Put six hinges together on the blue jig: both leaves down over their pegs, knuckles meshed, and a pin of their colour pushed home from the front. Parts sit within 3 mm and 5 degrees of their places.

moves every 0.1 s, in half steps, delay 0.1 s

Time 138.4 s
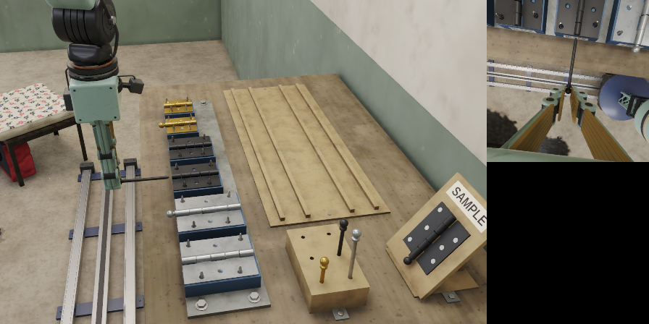C534 R431654462500600500519500402013e423467403

hold
R504500501
R506500500
R508500501
R510500502
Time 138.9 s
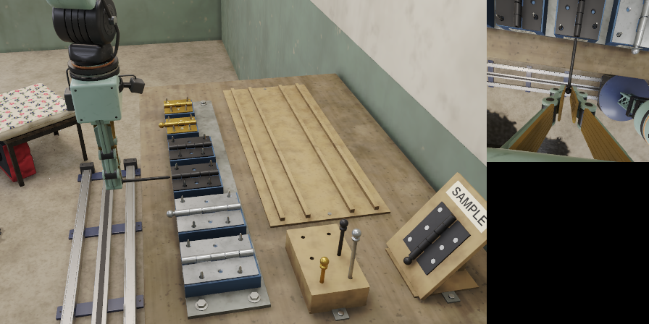C534 R432654462500600500519500402013e424467404

R510500502
R510500502
R508498501
R508500501
R504500501
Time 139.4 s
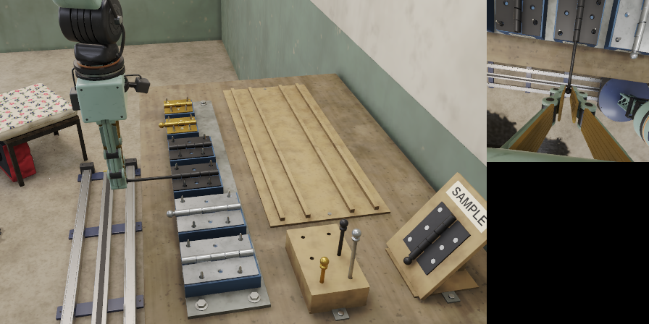C534 R434654463500600500519500402013e425467404

hold
hold
hold
R510500502
R525500503501500498500
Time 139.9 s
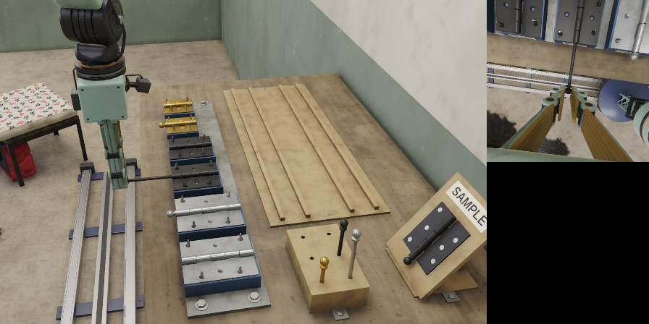C534 R435654463500600500519500402013e425467404

R545500507
R558500510
R570502513
R570500515
R558498512500500496500
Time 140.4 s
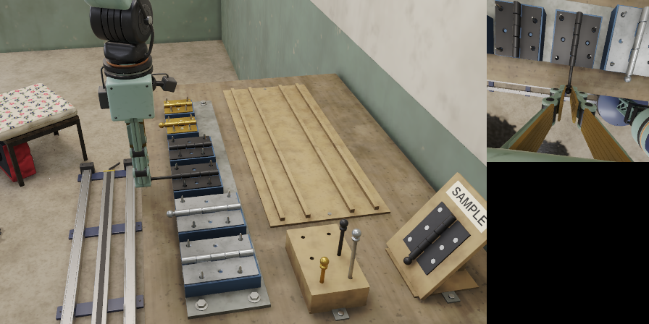C534 R450654466499600500519500402013e434470405

R543500506
R530500505
R520500504
R508500501
R504500501
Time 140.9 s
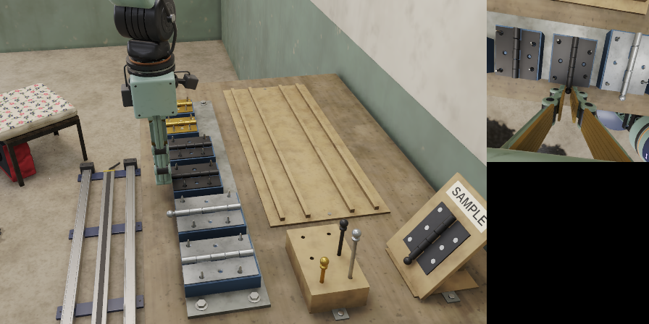C534 R458654467501600500519500402013e438470406

hold
hold
R500500500
hold
hold
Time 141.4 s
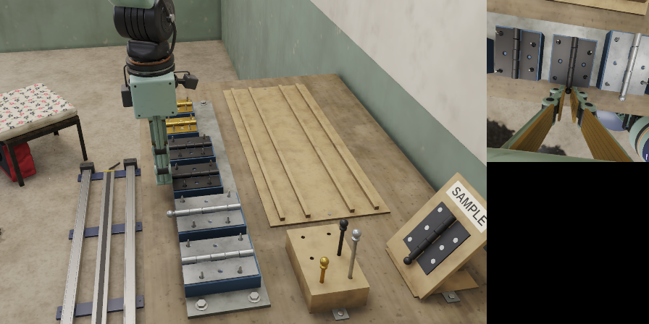C534 R458654467501600500519500402013e438470406

hold
hold
R500500500501500498500
hold
hold
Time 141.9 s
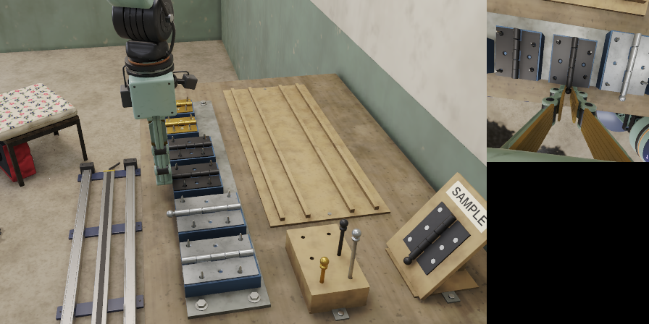C534 R458654467502600500519500402013e437470405

R500500500499500502517
hold
hold
hold
R500498500
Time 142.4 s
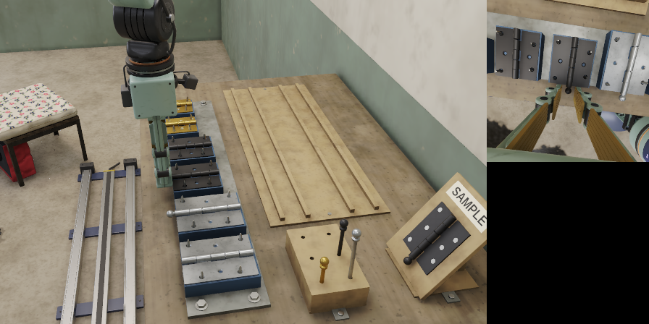C534 R458654467501600500519500402030e438470405

R498486499
R499468497498498499500
R504440489494492500500
R517424479486484499500
R544430466470472499500
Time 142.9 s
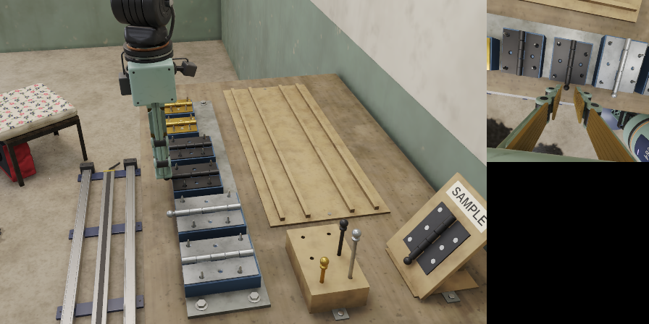C534 R458645465502600497523497403030e436467401

R566450457458460498500
R583474453450454502500
R586486452449454504500
R587498453448456505500
R588500451445458508500
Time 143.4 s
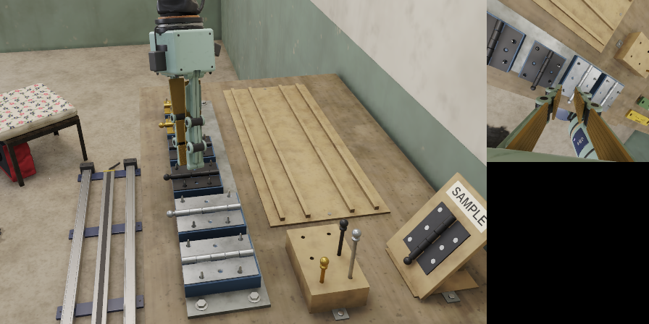C534 R476635454506593464556467424030e442471405

R587500453445458513500
R589502455445460515500
R587500453444462517500
R587502455445464519500
R587500453444466523500
